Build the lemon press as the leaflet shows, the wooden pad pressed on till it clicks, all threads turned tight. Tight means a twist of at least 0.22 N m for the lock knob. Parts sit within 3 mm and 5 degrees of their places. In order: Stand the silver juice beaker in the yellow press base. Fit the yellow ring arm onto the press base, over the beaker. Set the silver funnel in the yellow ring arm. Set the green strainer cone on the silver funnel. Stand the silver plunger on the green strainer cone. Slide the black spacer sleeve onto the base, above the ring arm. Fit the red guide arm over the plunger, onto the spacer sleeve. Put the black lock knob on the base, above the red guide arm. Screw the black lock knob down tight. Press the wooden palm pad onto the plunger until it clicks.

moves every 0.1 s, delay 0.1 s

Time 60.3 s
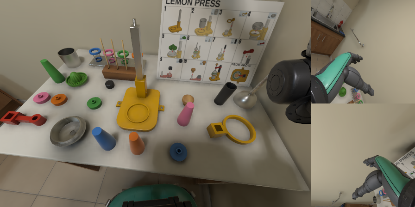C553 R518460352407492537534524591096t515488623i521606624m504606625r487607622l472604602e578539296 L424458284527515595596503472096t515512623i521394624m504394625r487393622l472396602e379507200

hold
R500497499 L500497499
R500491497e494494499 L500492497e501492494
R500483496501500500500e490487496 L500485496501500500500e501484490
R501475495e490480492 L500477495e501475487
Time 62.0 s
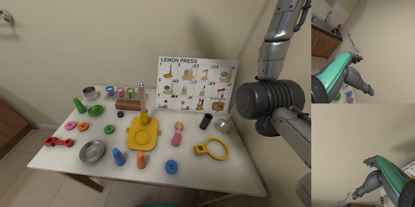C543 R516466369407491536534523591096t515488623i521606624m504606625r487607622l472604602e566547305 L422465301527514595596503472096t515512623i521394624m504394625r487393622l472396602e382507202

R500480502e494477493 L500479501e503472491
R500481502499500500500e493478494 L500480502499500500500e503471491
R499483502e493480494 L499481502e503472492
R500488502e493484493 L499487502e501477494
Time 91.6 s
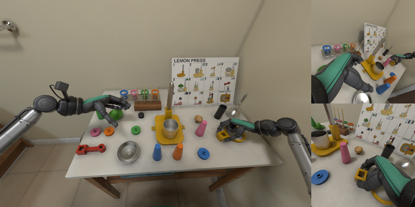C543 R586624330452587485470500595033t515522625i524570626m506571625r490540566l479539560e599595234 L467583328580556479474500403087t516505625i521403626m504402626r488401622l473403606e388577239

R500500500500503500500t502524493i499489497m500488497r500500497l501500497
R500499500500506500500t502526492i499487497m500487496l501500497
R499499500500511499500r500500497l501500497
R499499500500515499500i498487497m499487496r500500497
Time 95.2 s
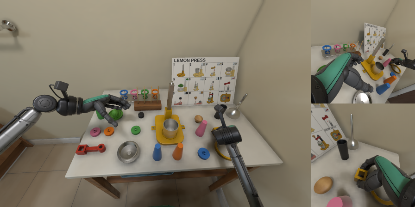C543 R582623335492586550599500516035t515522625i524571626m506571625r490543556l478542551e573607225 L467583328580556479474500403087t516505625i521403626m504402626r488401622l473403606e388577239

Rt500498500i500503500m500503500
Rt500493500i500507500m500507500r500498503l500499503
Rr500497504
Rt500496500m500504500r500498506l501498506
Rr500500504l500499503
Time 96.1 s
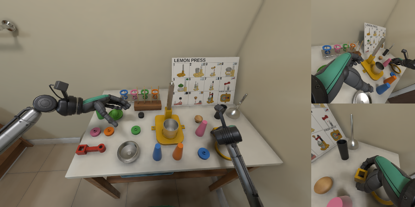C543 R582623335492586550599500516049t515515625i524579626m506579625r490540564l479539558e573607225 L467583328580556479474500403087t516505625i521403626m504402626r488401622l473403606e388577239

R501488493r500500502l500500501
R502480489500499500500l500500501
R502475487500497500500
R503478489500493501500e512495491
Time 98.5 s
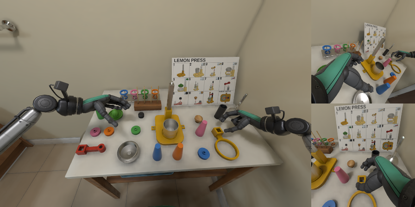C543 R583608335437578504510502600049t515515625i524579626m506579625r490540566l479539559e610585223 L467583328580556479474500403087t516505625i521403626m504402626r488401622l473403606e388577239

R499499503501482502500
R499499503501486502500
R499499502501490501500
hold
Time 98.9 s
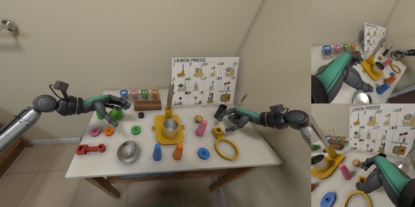C543 R582608335436576491487501599049t515515625i524579626m506579625r490540566l479539559e612584232 L467583328580556479474500403087t516505625i521403626m504402626r488401622l473403606e388577239

hold
hold
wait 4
R500505500t500498500i500502500m500502500
R500511500
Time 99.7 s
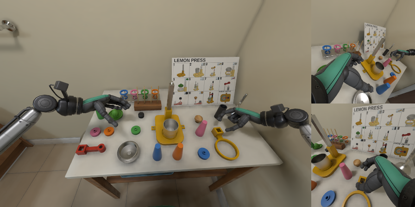C543 R582608335436576489484501599049t515515625i524579626m506579625r490540566l479539559e612583233 L467583328580556479474500403087t516505625i521403626m504402626r488401622l473403606e388577239

R500520500
R500525500
R500526500500500499500
R500521500
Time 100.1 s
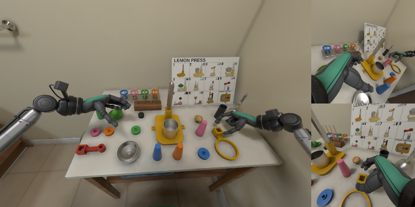C543 R582615335436576489484501599052t515514625i524580626m506580625r490540566l479539559e610585233 L467583328580556479474500403087t516505625i521403626m504402626r488401622l473403606e388577239

R499515500
R500509500
R500505500
hold
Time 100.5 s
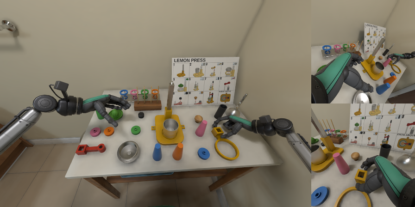C543 R582622335437577489484501599052t515514625i524580626m506580625r490540566l479539559e609587233 L467583328580556479474500403087t516505625i521403626m504402626r488401622l473403606e388577239

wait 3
Rt500503500i500497500m500497500
Rt500506500i500495500m500495500
Ri500495500m500495500
Rt500505500i500494500m500495500
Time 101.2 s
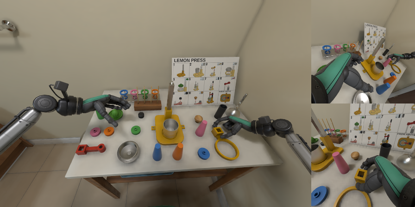C543 R582623335437577489484501599047t515516625i524578626m506578625r490540566l479539559e608587233 L467583328580556479474500403087t516505625i521403626m504402626r488401622l473403606e388577239

Rt500504500i500494500m500495500
Rt500504500i500494500m500495500
Rt500504500i500494500m500495500
Rt500505500i500499500m500495500
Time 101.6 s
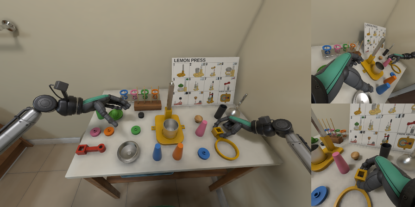C543 R582623335437577489484501599035t515521625i524571626m506572625r490540566l479539559e608587233 L467583328580556479474500403087t516505625i521403626m504402626r488401622l473403606e388577239

Rt500507499i500496499m500497499
Rt501520495i499489497m500492497r500500498l500501498
Rt503532489i498483495m499486494r500500497l501500497
Rt503535486i498481494m499484493l501500497
R500500500t504535486i497480494m499482493r500500497l501500497
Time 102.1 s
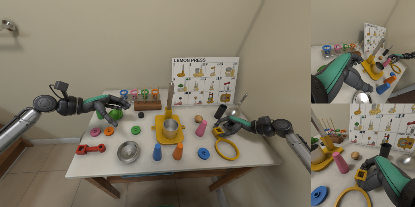C543 R582623335437577489484501599030t515524624i524569626m506570625r490540564l479539557e608587233 L467583328580556479474500403087t516505625i521403626m504402626r488401622l473403606e388577239

Rr500500497
Rl500500498
Ri498480494r500500497l500500498
hold
Rr500501497l500501498
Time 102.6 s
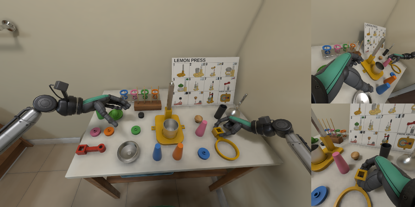C543 R582623336437577490484500599030t515524624i523569626m506569625r491540560l479539554e608587233 L467583328580556479474500403087t516505625i521403626m504402626r488401622l473403606e388577239

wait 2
Rr499501499l500501499
R500498500
R500495500
R500490500r500501499l500501499
R500487500
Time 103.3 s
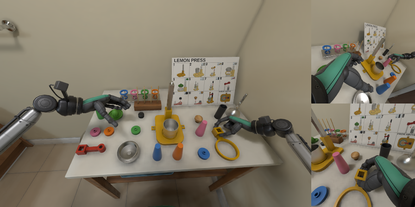C543 R582622335437577489484501599030t515524624i524569626m506569625r490542557l478541552e608587233 L467583328580556479474500403087t516505625i521403626m504402626r488401622l473403606e388577239

R501487500
R501489500
hold
R500497500
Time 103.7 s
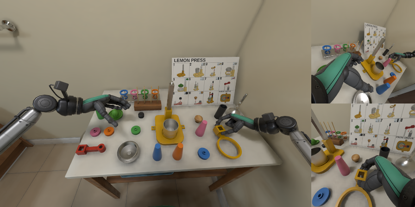C543 R582618335437577490484500599030t514524624i524568625m506569625r490542556l478542551e610586233 L467583328580556479474500403087t516505625i521403626m504402626r488401622l473403606e388577239

hold
hold
R497492502
R494483505
R489470509t507536486r500501499
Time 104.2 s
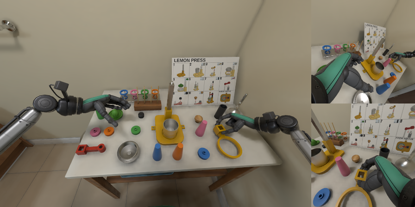C543 R582617336437577490484500599030t513524624i524568625m506569625r490542556l478542551e610586233 L467583328580556479474500403087t516505625i521403626m504402626r488401622l473403606e388577239

R484460512499501500500
R480453514
R477451514
R475451514500501500500
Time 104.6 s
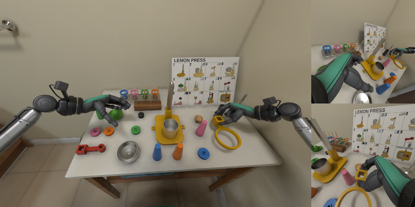C543 R576602340437577490485501599030t514524624i524568625m506569625r490543556l478542551e613582238 L467583328580556479474500403087t516505625i521403626m504402626r488401622l473403606e388577239

R473452514499502501500
R471453513
R469454512499502500500
R467455512
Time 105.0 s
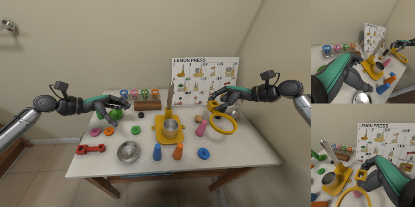C543 R565583345436576490487502599030t514524624i524568625m506569625r490543555l478542551e615576248 L467583328580556479474500403087t516505625i521403626m504402626r488401622l473403606e388577239

R465457511500502500500
R463459511499502501500
R462460510499502501500
R459462510499502501500
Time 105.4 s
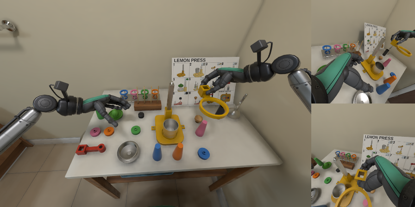C543 R551566350436577491490503599030t514524624i524568625m506569625r490543555l478542551e614571261 L467583328580556479474500403087t516505625i521403626m504402626r488401622l473403606e388577239

R457465509499502500500
R453471509499502500500t508536486
R453477508499503500500
R457488506
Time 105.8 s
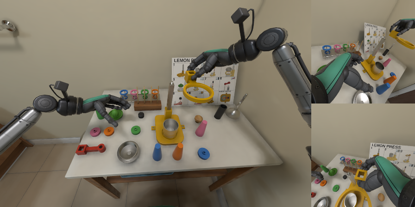C543 R534553354436576492492504600030t514524624i524568625m506569625r490543555l478542551e606567277 L467583328580556479474500403087t516505625i521403626m504402626r488401622l473403606e388577239

R464498504499502501500
R477505502
R490506500
R498504499500501500500
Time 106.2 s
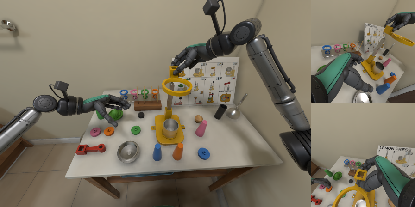C543 R519551356435576493495505600030t517524625i524568626m506568625r490543555l478542551e597566285 L467583328580556479474500403087t516505625i521403626m504402626r488401622l473403606e388577239

hold
R500499500500500500500t504536486m499484494
hold
hold
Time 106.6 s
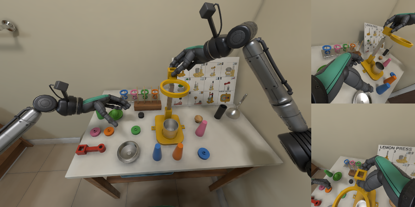C543 R518552356435576493496505600030t517524624i524568626m506568625r490543555l478542551e597567285 L467583328580556479474500403087t516505625i521403626m504402626r488401622l473403606e388577239

hold
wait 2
R501501499501499500500
R502503498
R503508497502498501500
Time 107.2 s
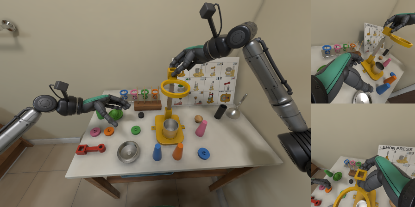C543 R518552356435576493495505600030t516524624i523568626m505569625r490543555l478542551e597567285 L467583328580556479474500403087t516505625i521403626m504402626r488401622l473403606e388577239

R503511497502497501500
R502513497502498500500
R501512498501499500500
R500512499
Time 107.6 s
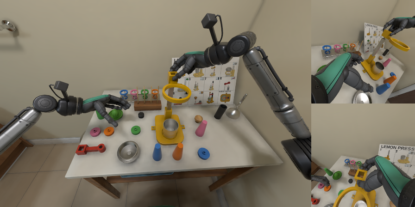C543 R519557355435576494492501600030t515524624i523568626m505569625r490543555l478542551e599570281 L467583328580556479474500403087t516505625i521403626m504402626r488401622l473403606e388577239

R500510500
R500507500
R500504500
R500502499
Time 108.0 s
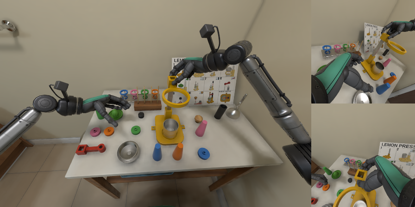C543 R519561355435576494492501600030t516524624i523568626m505569625r490543555l478542551e600572279 L467583328580556479474500403087t516505625i521403626m504402626r488401622l473403606e388577239

hold
hold
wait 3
Rt504536486m500484494
hold
